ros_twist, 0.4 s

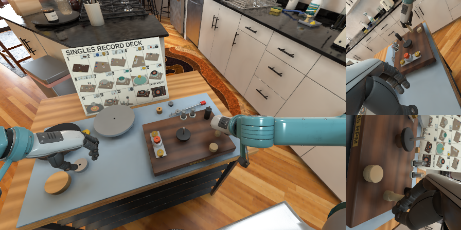R 406 -319 98, 24 -59 -77, 83 54 -15, 0, tips 13 41 123, 24 46 124, 7 58 128. L 387 151 172, 1 0 -100, -42 91 0, 34, tips 15 -22 124, 24 -71 125, 6 -71 125. Base. Head -18 49. Camera 143 -24 560, 63 -20 -75, -30 -95 0

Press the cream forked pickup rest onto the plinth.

right_twist: {linear: {x: -0.001, y: -0.002, z: 0.020}, angular: {x: 0.00, y: 0.00, z: 0.00}}
right_gripper: {position: 0.000}
right_thumb: {thumb_x: 0.001, thumb_y: 0.003, thumb_z: 0.001}
right_index: {index_x: -0.002, index_y: -0.005, index_z: -0.001}
right_middle: {middle_x: -0.002, middle_y: -0.004, middle_z: 0.000}
left_twist: {linear: {x: 0.000, y: 0.000, z: 0.000}, angular: {x: 0.00, y: 0.00, z: 0.00}}
left_gripper: {position: 0.034}
left_thumb: {thumb_x: 0.000, thumb_y: 0.000, thumb_z: 0.000}
left_index: {index_x: 0.000, index_y: 0.000, index_z: 0.000}
left_middle: {middle_x: 0.000, middle_y: 0.000, middle_z: 0.000}
cmd_vel: {linear: {x: 0.000, y: 0.000}, angular: {z: 0.000}}
head: {pan: 0.00, tilt: 0.00}
